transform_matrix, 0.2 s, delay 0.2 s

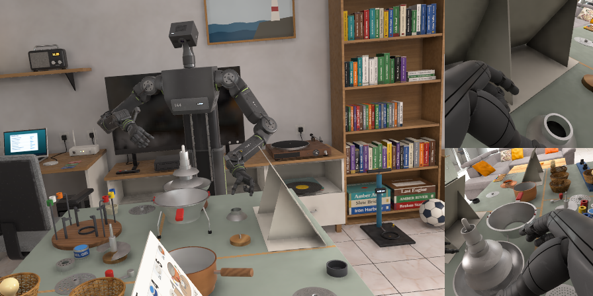R 422 -129 1039, -7 79 -61, 100 9 0, 81, tips 13 -10 103, 18 89 104, 3 90 105, -11 90 102, -24 88 86. L 553 289 818, 75 -23 -61, -29 -96 0, 46, tips 13 1 104, 13 -79 105, 5 -36 63, -8 -34 55, -18 -33 50. Base. Camera 2134 488 1348, -97 -16 -20, -15 99 -8
right matrix: -0.054 0.996 -0.070 0.422 0.609 0.088 0.788 -0.129 0.791 0.000 -0.612 1.039; gripper: 0.081; thumb: 0.013 -0.010 0.103; index: 0.018 0.089 0.104; middle: 0.003 0.090 0.105; ring: -0.011 0.090 0.102; little: -0.024 0.088 0.086
left matrix: 0.588 -0.290 0.755 0.553 -0.178 -0.957 -0.229 0.289 0.789 0.001 -0.614 0.818; gripper: 0.046; thumb: 0.013 0.001 0.104; index: 0.013 -0.079 0.105; middle: 0.005 -0.036 0.063; ring: -0.008 -0.034 0.055; little: -0.018 -0.033 0.050
base: 0.000 0.000 0.000

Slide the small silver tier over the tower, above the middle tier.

right matrix: -0.054 0.996 -0.070 0.422 0.609 0.088 0.788 -0.129 0.792 0.000 -0.611 1.039
left matrix: 0.591 -0.290 0.753 0.562 -0.181 -0.957 -0.227 0.286 0.786 -0.002 -0.618 0.811; gripper: 0.040; thumb: 0.013 -0.003 0.104; index: 0.013 -0.076 0.105; middle: 0.005 -0.036 0.061; ring: -0.008 -0.034 0.056; little: -0.018 -0.033 0.051
